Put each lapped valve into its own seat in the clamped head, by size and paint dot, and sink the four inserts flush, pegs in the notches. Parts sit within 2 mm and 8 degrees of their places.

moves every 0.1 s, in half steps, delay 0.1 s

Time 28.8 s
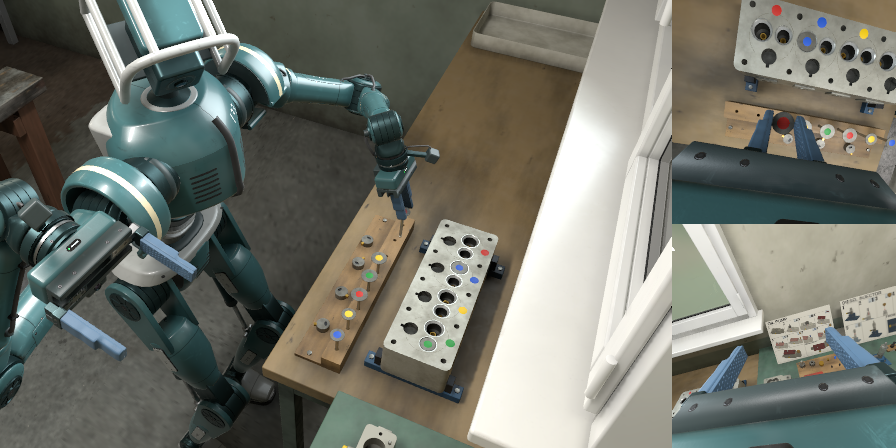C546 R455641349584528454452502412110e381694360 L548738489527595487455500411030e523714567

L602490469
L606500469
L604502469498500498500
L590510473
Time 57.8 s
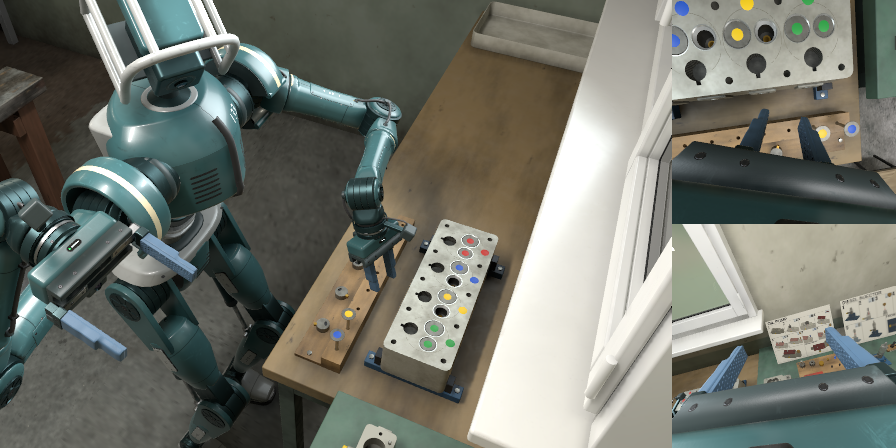C546 R456641349584528454452502412110e381694360 L530752448523595477429500430042e532710535

L435534455500510500500
L458544472
L480538488498504500500
L496524498
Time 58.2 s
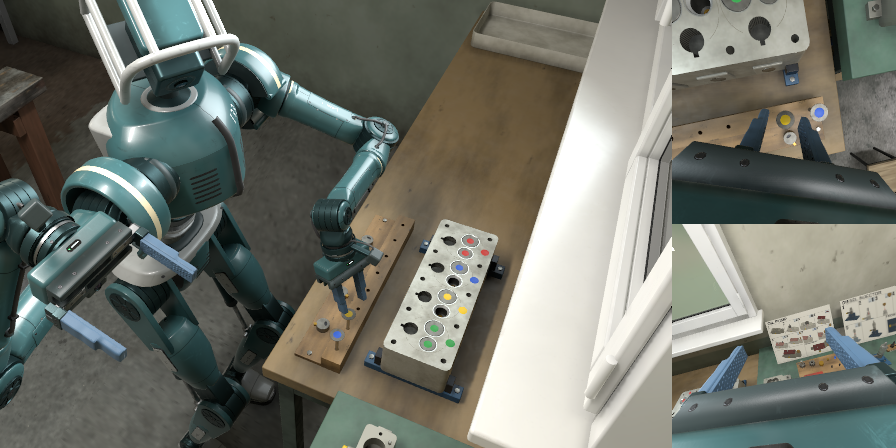C546 R456641349584528454452502412110e381694360 L515758438522595476424501435042e529715522

L502510500
hold
hold
hold
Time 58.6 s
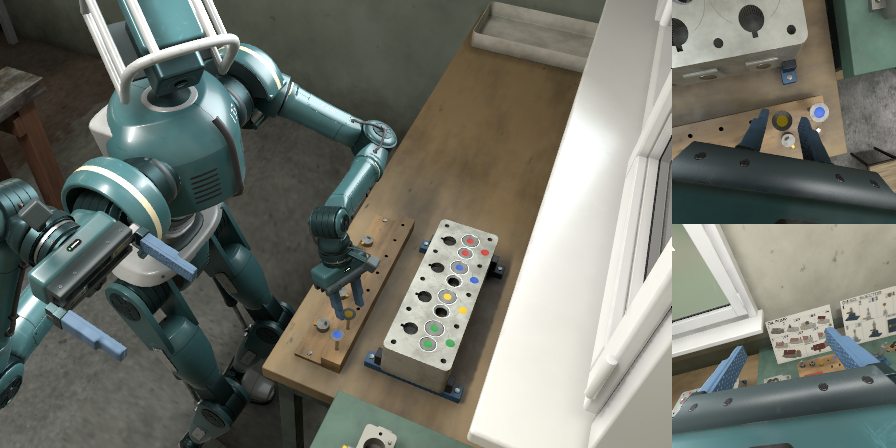C546 R456641349584528454452502412110e381694360 L515761438522594475424500435042e528716523

L500508500
L500518500
L500522502
L500518502
L500512500
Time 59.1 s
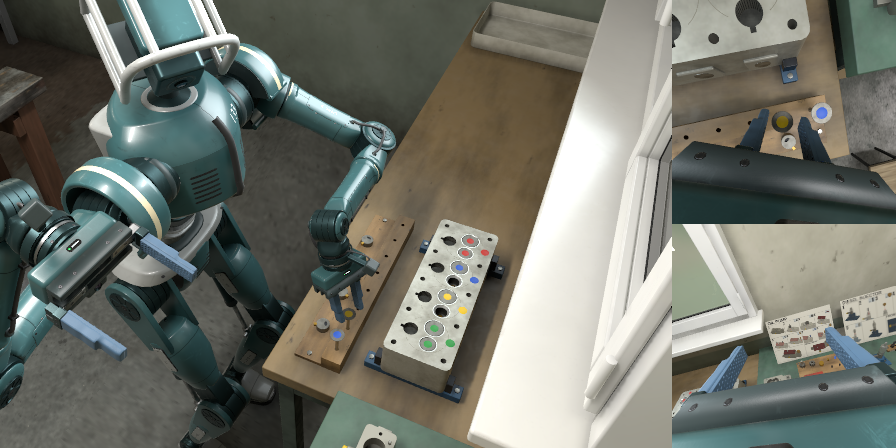C546 R456641349584528454452502412110e381694360 L515764438522594475424501435042e528718523

hold
hold
L500498500500502500493
hold
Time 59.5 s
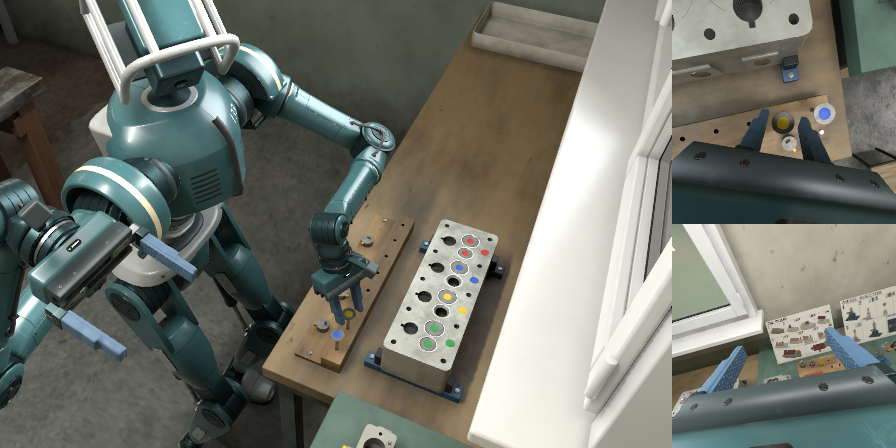C546 R456641349584528454452502412110e381694360 L515765438522594475424500435042e527718523

hold
L500500500500500500493
hold
L500500500500498500493
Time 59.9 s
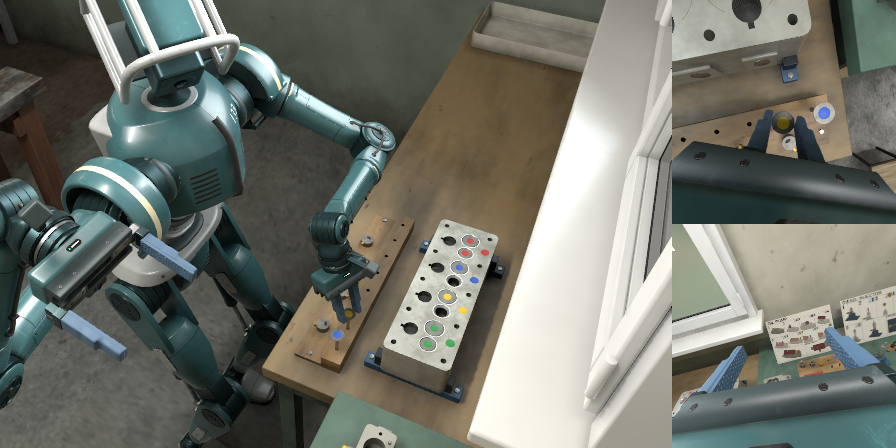C546 R456641349584528454452502412110e381694360 L515765438522594475423500436031e528718523

hold
hold
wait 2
L500490500
L500478500
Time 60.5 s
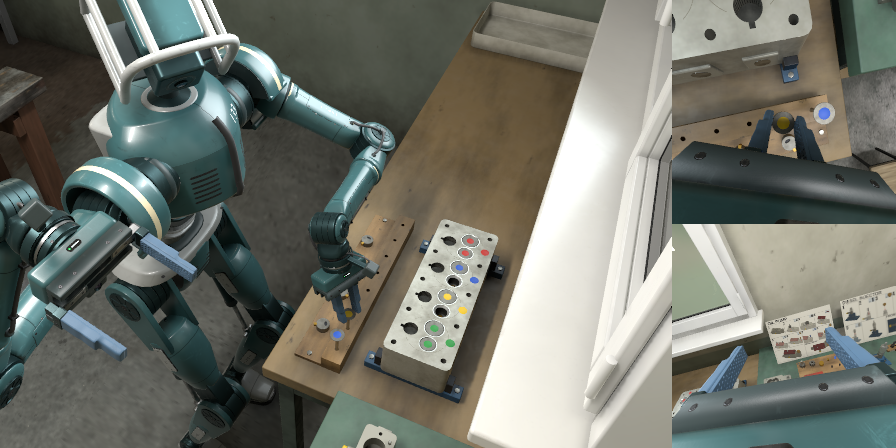C546 R456641349584528454452502412110e381694360 L515765438522594475424500435030e528718523

L502462500
L500452500
L500438500
L504426500
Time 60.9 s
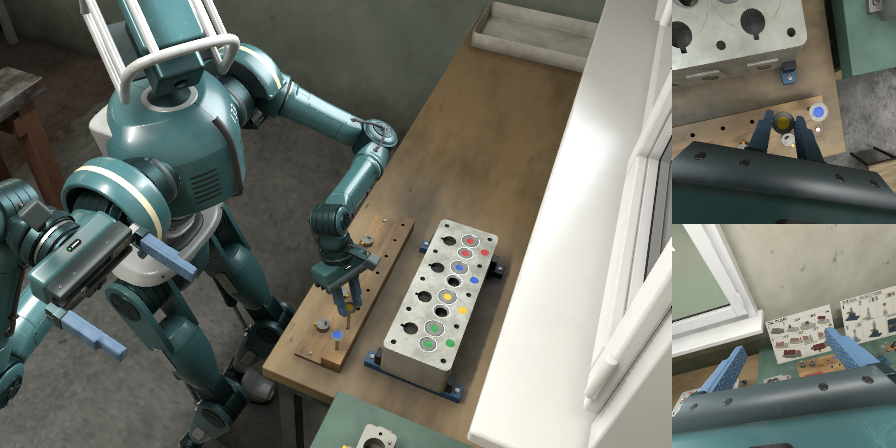C546 R456641349584528454452502412110e381694360 L515758438522594475424500435030e529715523

L518414500
L540412498
L570430499
L594458499
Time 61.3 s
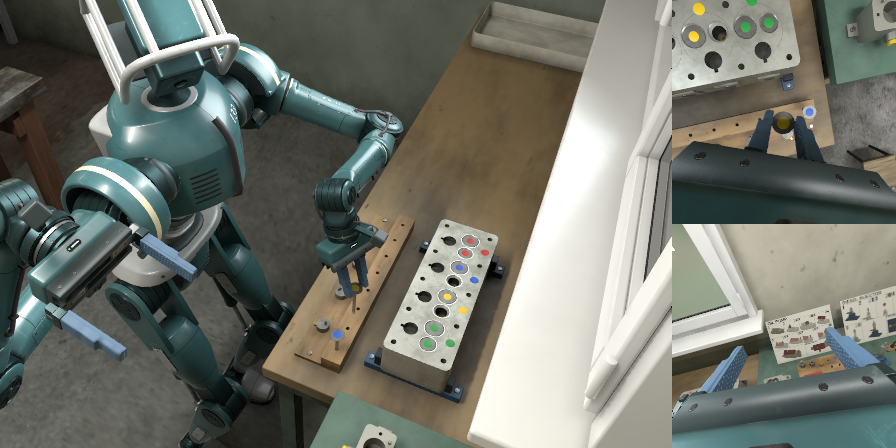C546 R456641349584528454452502412110e381694360 L519741438522594475424500435030e531707521

L608482497
L612494497
L612500497
L610502497
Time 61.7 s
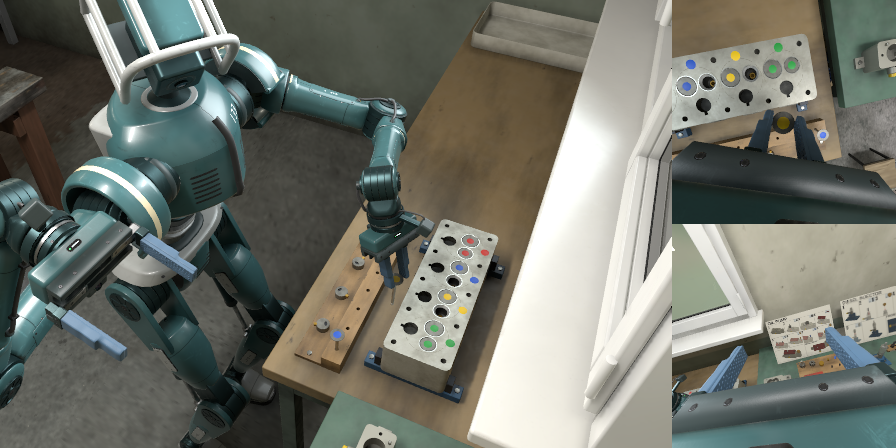C546 R456641349584528454452502412110e381694360 L540735438521595475424500435030e533702525

L598508497
L580514499
L550520499
L522522498
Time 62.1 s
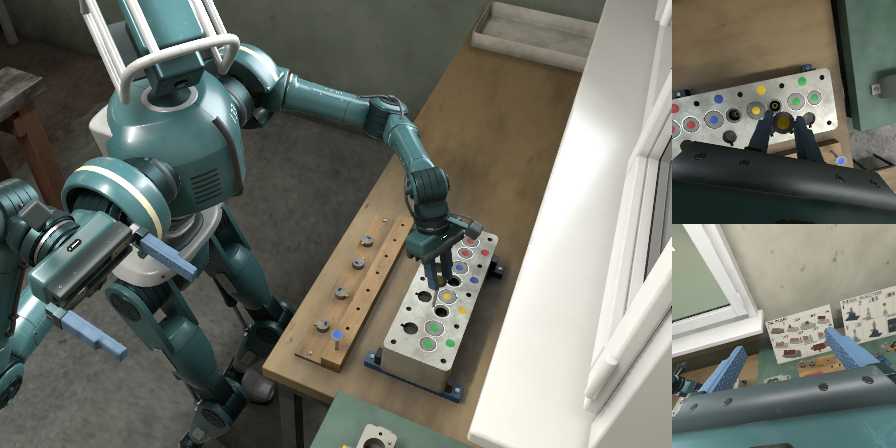C546 R456641349584528454452502412110e381694360 L560737438521595475424500435030e534700524

L504516498
hold
hold
hold
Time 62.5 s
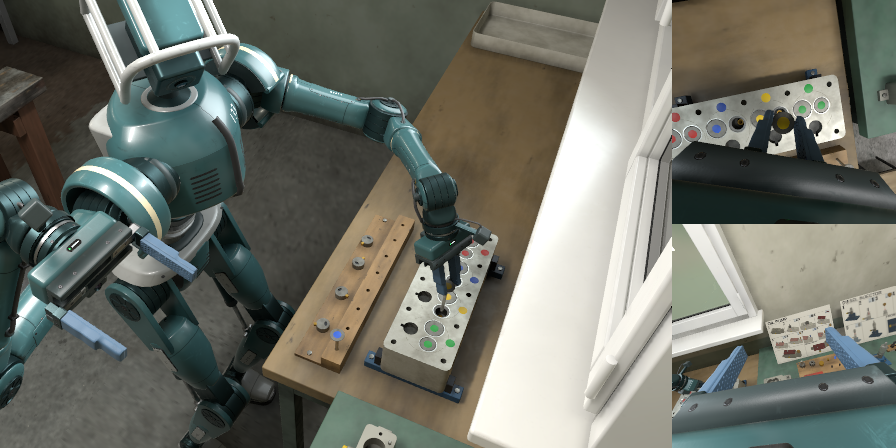C546 R456641349584528454452502412110e381694360 L563740437522594475424500435030e533701524

L500510502
L500518502500500502500
L500526500
L500526500
L500524500
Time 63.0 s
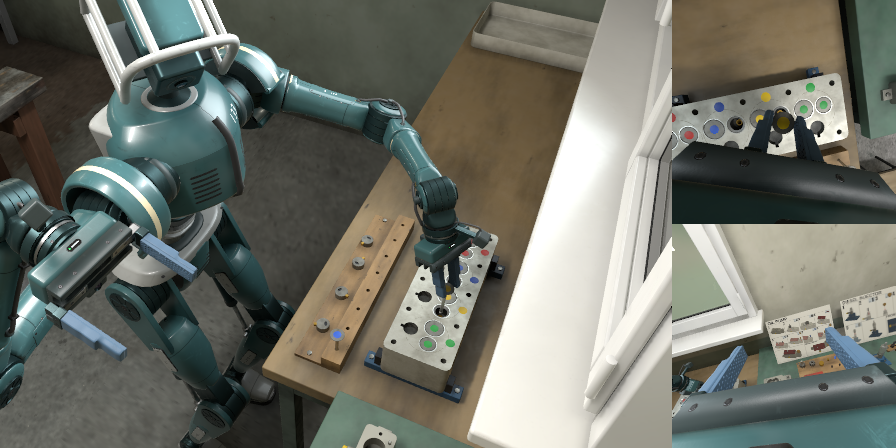C546 R456641349584528454452502412110e381694360 L563744437521595475424499435030e533703524

L502522500
L500532500
L500542500
L500548500498500500500
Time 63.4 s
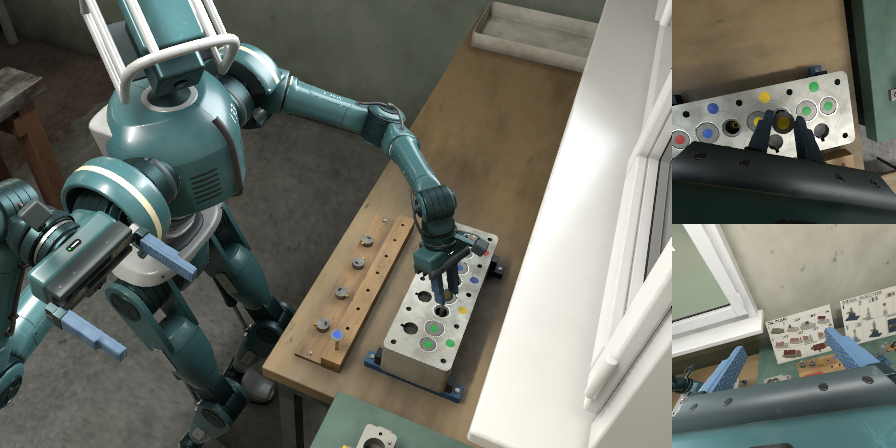C546 R456641349584528454452502412110e381694360 L563749437521595475424500435030e532705524

L500546500
L500536500
L500522500
L500510500
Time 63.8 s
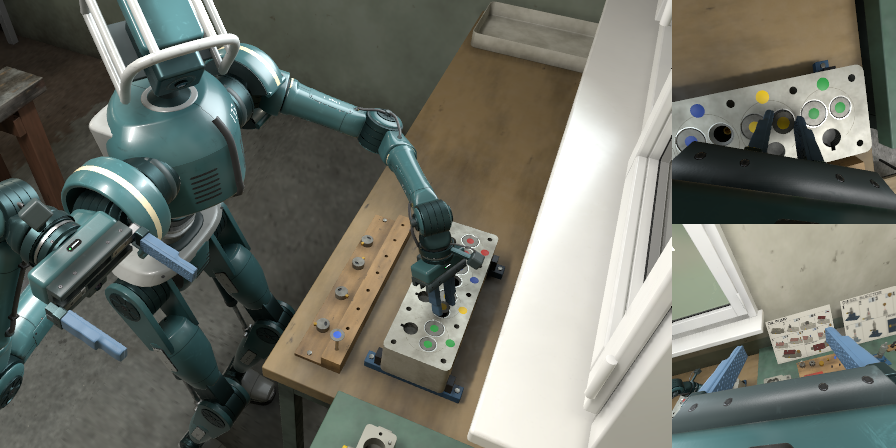C546 R456641349584528454452502412110e381694360 L563758438521594474424499435030e531709525

L500504500
hold
hold
L500498500500500500510
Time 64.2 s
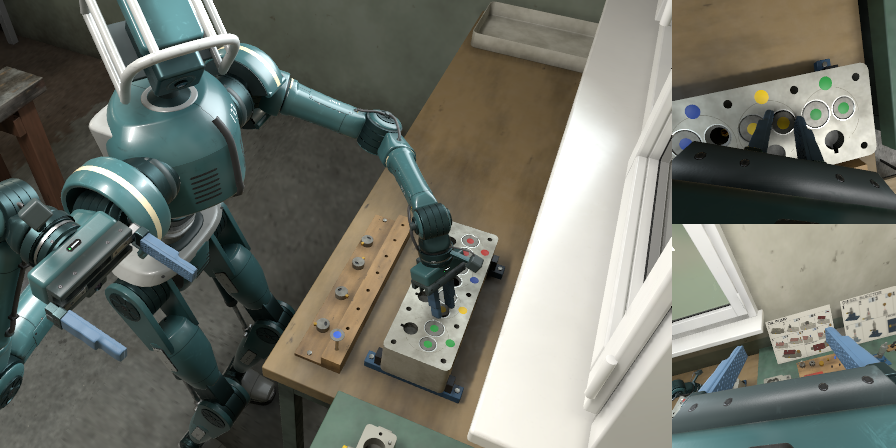C546 R456641349584528454452502412110e381694360 L563759437521594474424499435030e531710524

hold
hold
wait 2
L500490500
L496480500
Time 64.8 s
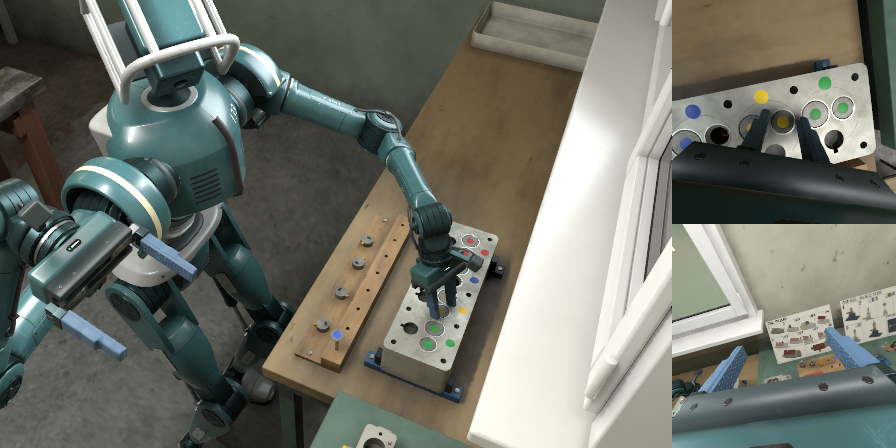C546 R456641349584528454452502412110e381694360 L563759437521594474424499435040e531710524

L478466496502500500503
L454462489502498500500
L426474481
L406492479500498500500
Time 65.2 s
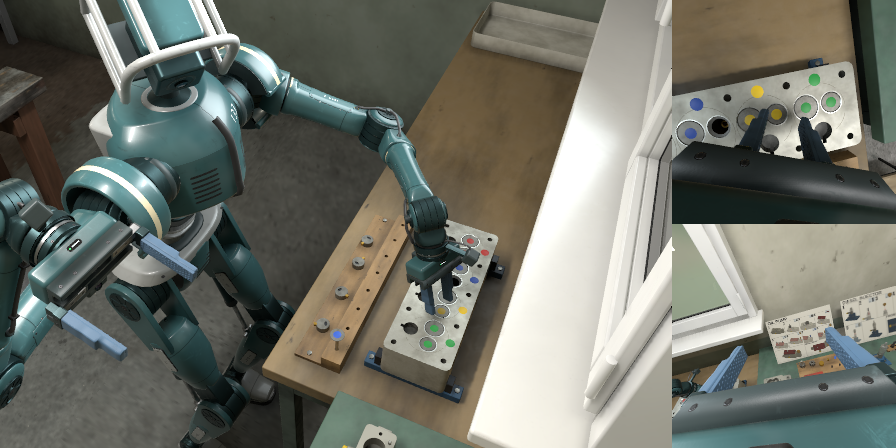C546 R456641349584528454452502412110e381694360 L559753437521594475424500435043e532708524

L394500477502498500500
L392500475502496500500
L392500475
L394502477
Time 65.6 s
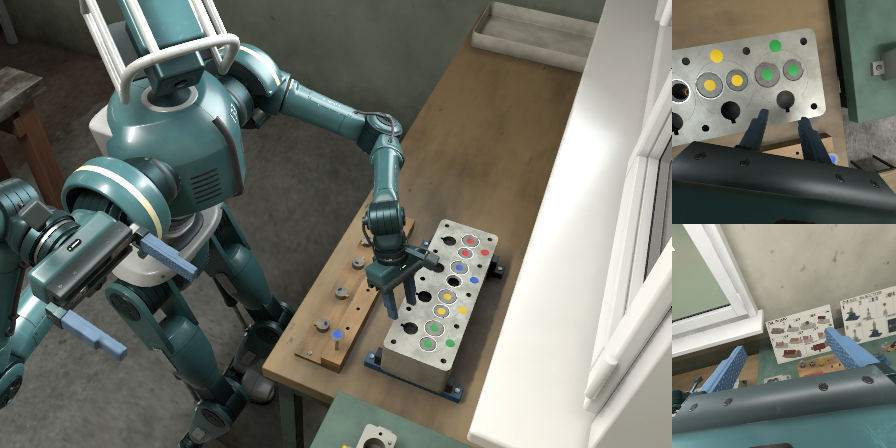C546 R456641349584528454452502412110e381694360 L538752432522594476425501433043e530709520

L394502477502498502500
L400508477
L420524481502498500500
L448542487500498500500
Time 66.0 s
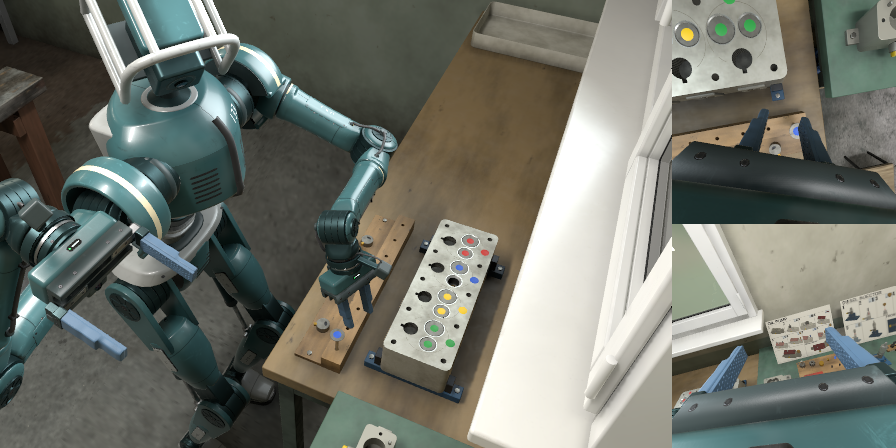C546 R456641349584528454452502412110e381694360 L516753427522595477426501432043e527712511

L474542494
L492530498
L498516500
hold
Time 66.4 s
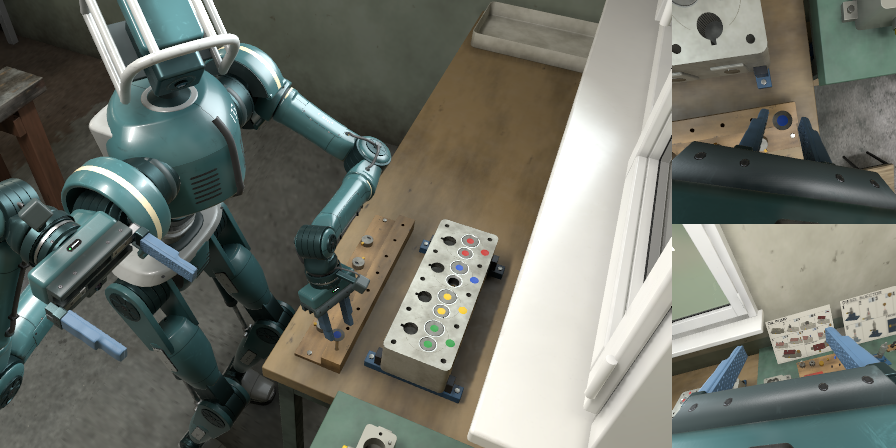C546 R456641349584528454452502412110e381694360 L509761425522595477427501432043e524717508

hold
hold
L500508500500498500497
L500516500
L500520500
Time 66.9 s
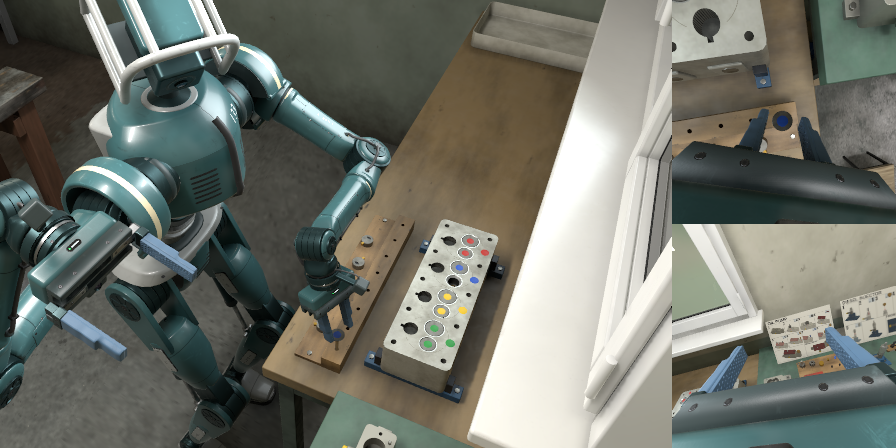C546 R456641349584528454452502412110e381694360 L509761425523595477427501431041e524717508

L500518502500500502500
L500512502
L500504500
hold
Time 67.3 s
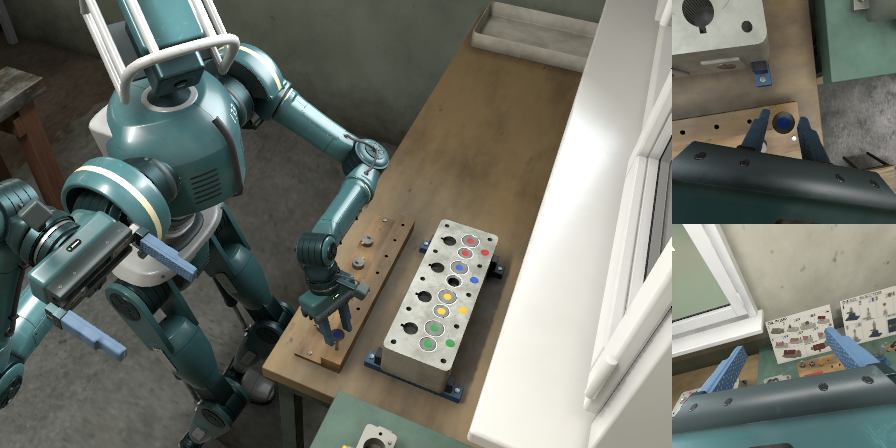C546 R456641349584528454452502412110e381694360 L509765425522595477428500431040e523719508

L500500500500500500493
hold
L500500500500500500493
L500500500500500500493
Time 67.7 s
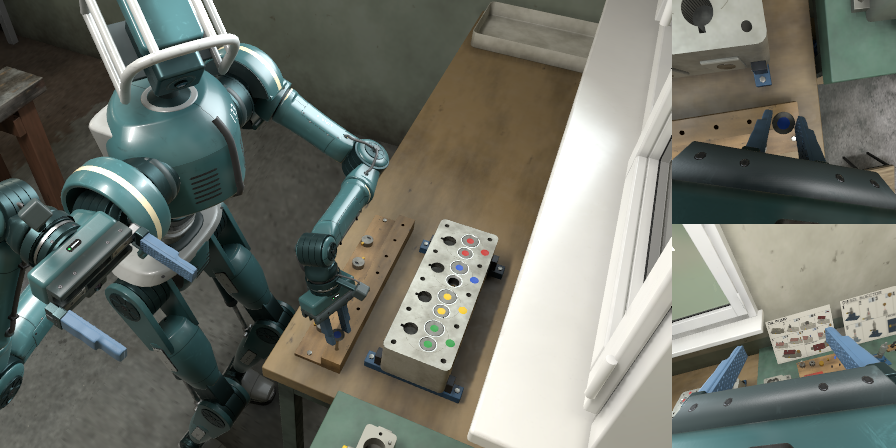C546 R456641349584528454452502412110e381694360 L509765425522595477428500431033e523719508

hold
hold
L500500500500500500493
L500500500500500500504
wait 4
L500488500
L500476500
L500462498
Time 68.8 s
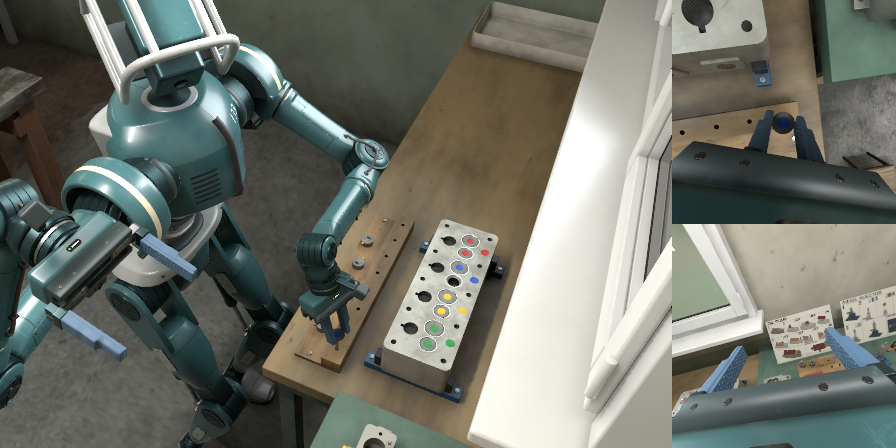C546 R456641349584528454452502412110e381694360 L509764425522595477428500431030e523718508

L500452500
L502438500
L504426502
L516416508
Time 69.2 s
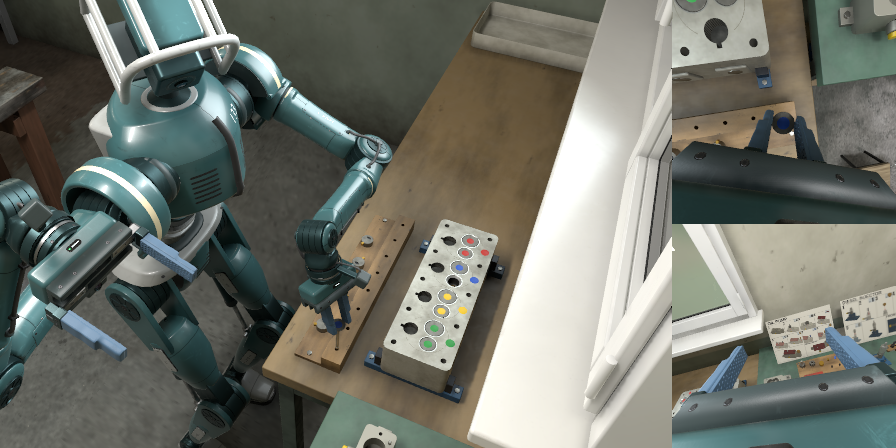C546 R456641349584528454452502412110e381694360 L509753425522595477428500431030e525712507

L534412516
L562430531
L584458543
L597482549500500498500
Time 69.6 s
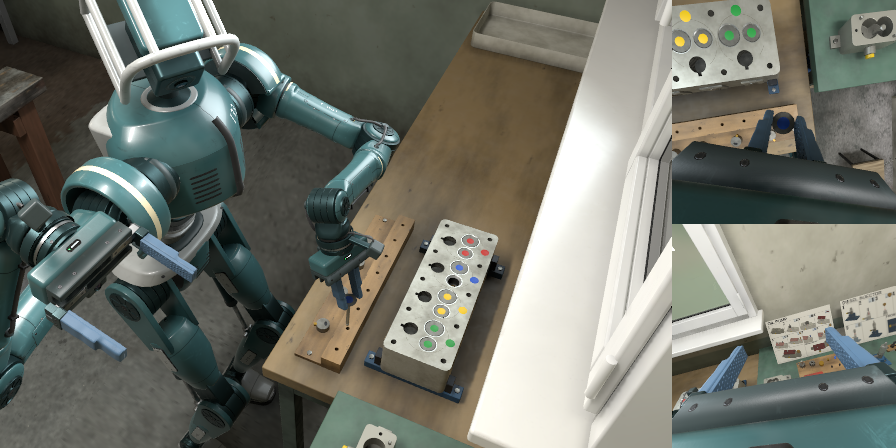C546 R455641349584528454452502412110e381694360 L518737430522595477428500431030e530705513

L601494551
L599500551
L599500551
L601500551
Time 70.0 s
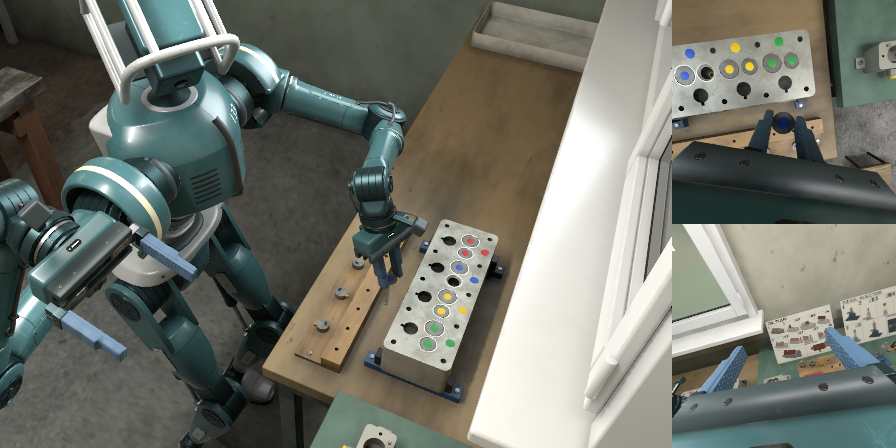C546 R456641349584528454452502412110e381694360 L536735439522595477427500431030e533703524

L601500551
L601500549
L597502549
L586506543
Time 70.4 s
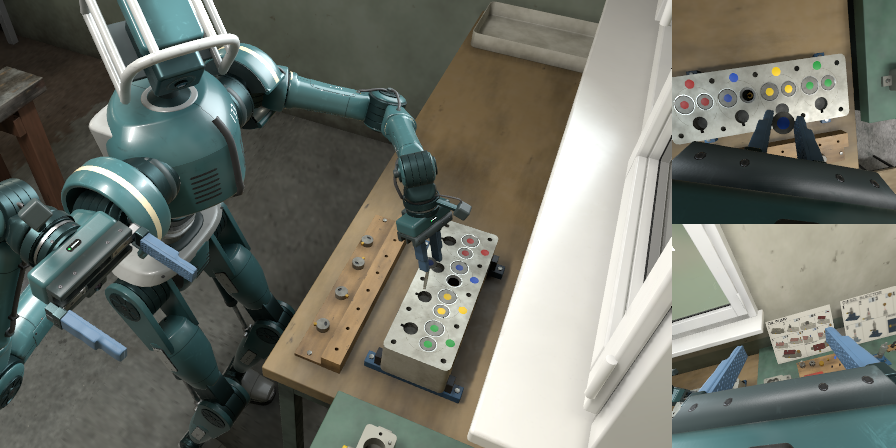C546 R456641349584528454452502412110e381694360 L558735450522595477427500431030e534702535

L570514537
L544520522
L520522510
L504514502
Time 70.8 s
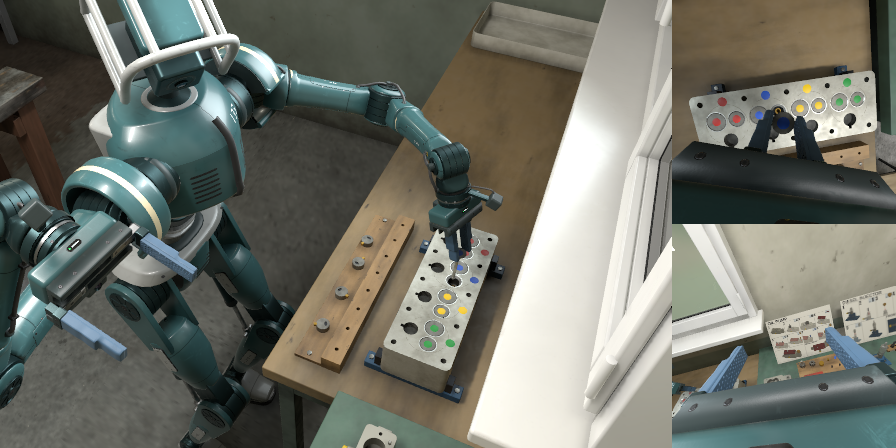C546 R456641349584528454452502412110e381694360 L572738458522595477427500431030e534701539

hold
hold
L498510500
L498520500
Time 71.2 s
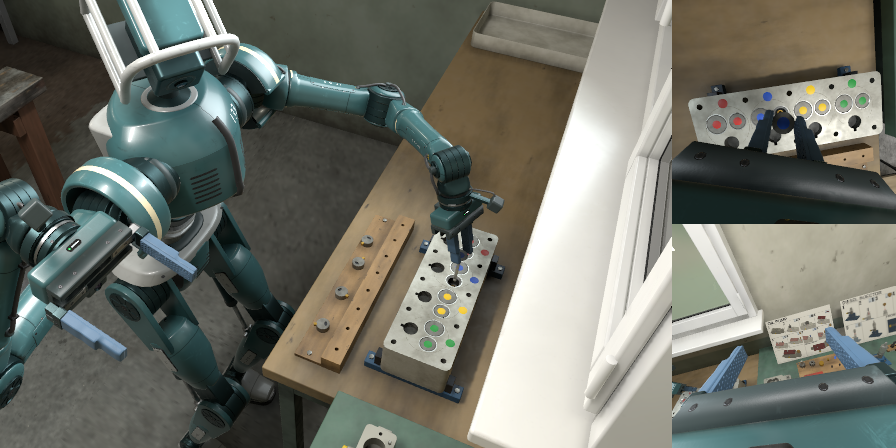C546 R456641349584528454452502412110e381694360 L573740458522595477427500431030e534702540

L500526500502500500500
L500526500
L500524498
L500524500
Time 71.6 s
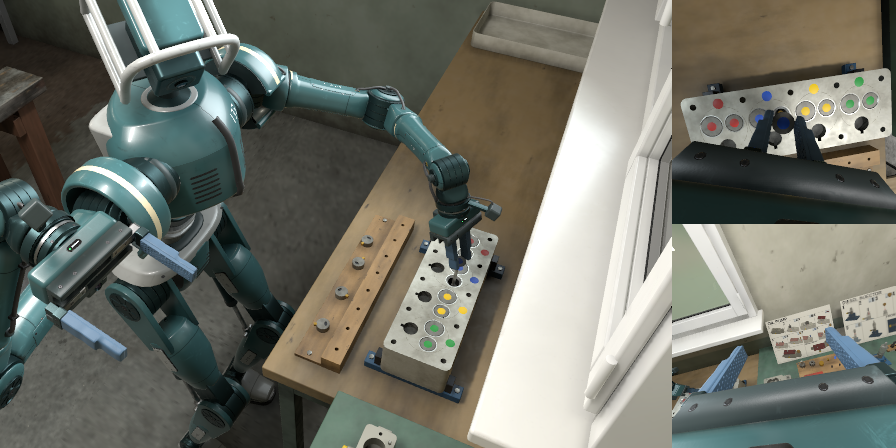C546 R456641349584528454452502412110e381694360 L573746458522595478427501431030e533705540

L500530500
L500540500
L500548500
L500548500
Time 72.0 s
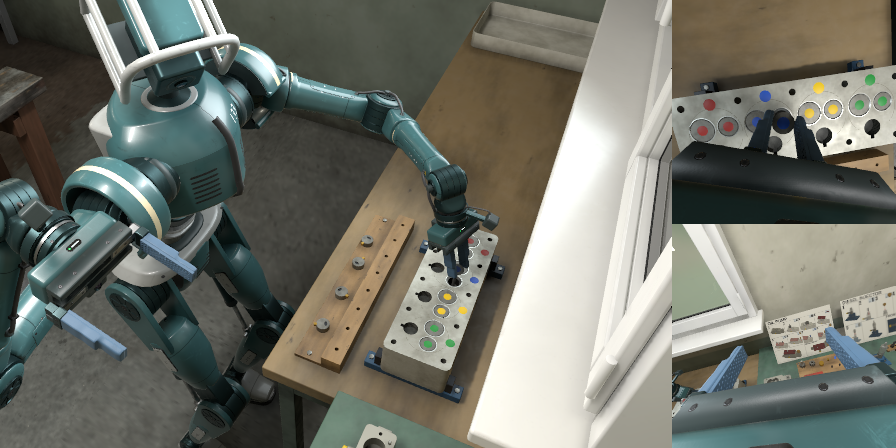C546 R456641349584528454452502412110e381694360 L573752458522595478427501431030e533707540

L500536500
L500524500
hold
hold
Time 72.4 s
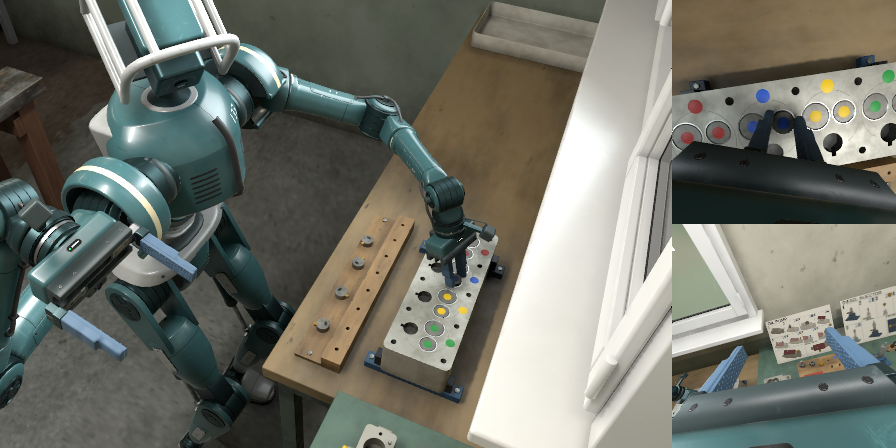C546 R456641349584528454452502412110e381694360 L573759458522595478427501431030e532710540

hold
L500500500500500502510
hold
hold
hold
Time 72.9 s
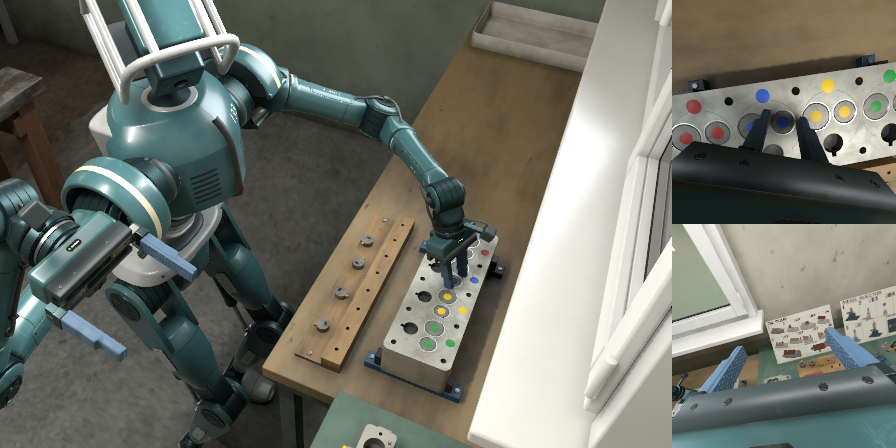C546 R456641349584528454452502412110e381694360 L573760458521595478427501431040e532710539

L500494500500498500504
L498486500500496500500
L492476510502486502500
L480468526502470504500
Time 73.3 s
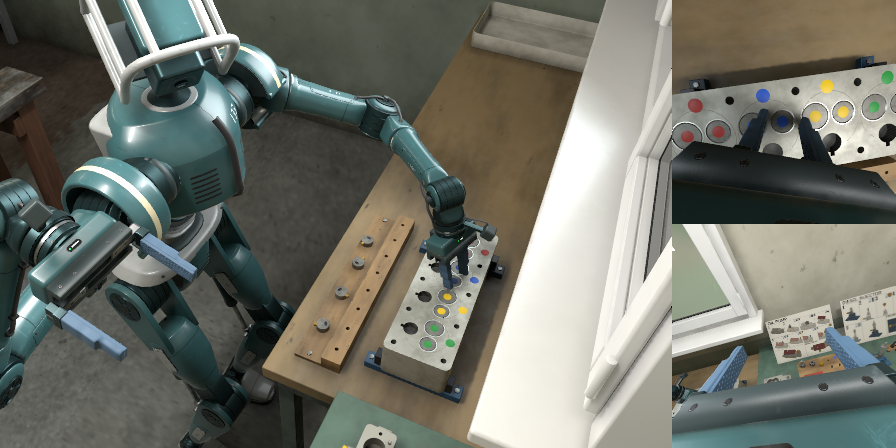C546 R456641349584528454452502412110e381694360 L572758458522595479429500430044e532709540

L461472548502456508500
L441486567502448510500
L431498579502444512500
L427502583502444514500
